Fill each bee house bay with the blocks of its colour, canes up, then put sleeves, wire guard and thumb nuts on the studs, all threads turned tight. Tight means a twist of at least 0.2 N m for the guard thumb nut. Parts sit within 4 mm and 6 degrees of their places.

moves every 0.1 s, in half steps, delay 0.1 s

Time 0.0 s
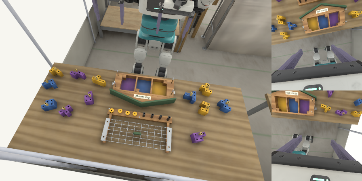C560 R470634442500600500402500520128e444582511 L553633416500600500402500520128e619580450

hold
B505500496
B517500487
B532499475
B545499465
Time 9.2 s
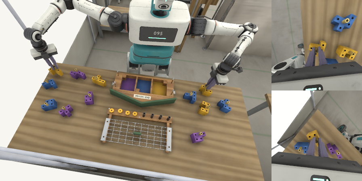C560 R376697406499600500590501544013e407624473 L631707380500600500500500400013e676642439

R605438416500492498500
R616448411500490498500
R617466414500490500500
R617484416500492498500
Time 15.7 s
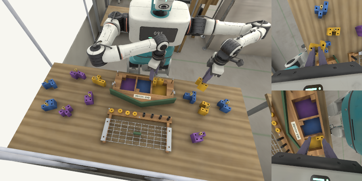C560 R530688384501600500543500590050e452630374 L606678375501600500462500407013e667617412

R380500466500456502500 L380482491500554502500e427434413
R379500474500456502500 L381496499500554502500e420450416
R379502484500456502500 L382500505500556502500e413458421
R377500494500456502500 L381502511500556502500e408466428
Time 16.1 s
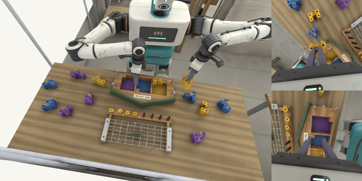C560 R507688378501600500516500599050e432633384 L584674374501600500432501427013e654606397

R380500505500456502500 L382502513500554502500e403472436
R380500515500456502500 L390506517502552502500
R381500523500454502500 L402514519502546502500
R381500533502454502500 L424532516500534502500
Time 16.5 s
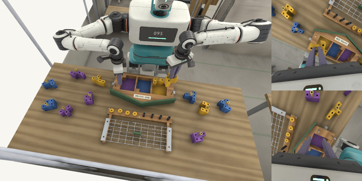C560 R477688379501600500479500598050e408637413 L556675377501600500406501465013e628600380

R382502540500456502500 L450546510500524502500
R390510543500460502500 L475554504500514502500
R402522541500464502500 L492554501
R426538533502472502500 L500542500
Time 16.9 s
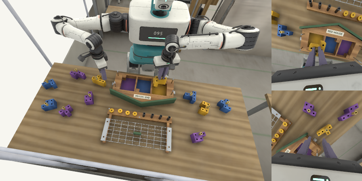C560 R455689387501600500452501588050e401637437 L547684379501600500402501479013e620603375

R452548523502480500500 L500526500e499506496
R476540510 L500512498e498498500
R491526503500496502500
R500514500
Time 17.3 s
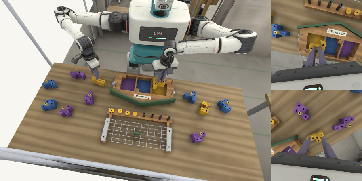C560 R443698392501600500439500580050e401635454 L546690379500600500402500480013e619605374

hold
R500500500
hold
R500500500500502500480
R500508498 L500502500
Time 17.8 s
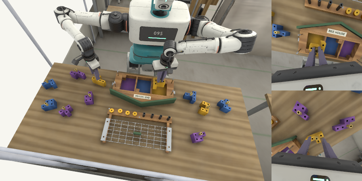C560 R443699392500600500439500579050e401635454 L547690379500600500402500480013e619605374

R498518498 L500504500500500502500
R498526500 L500510500
R500530502 L502514500
R500528500498500500500 L502518502
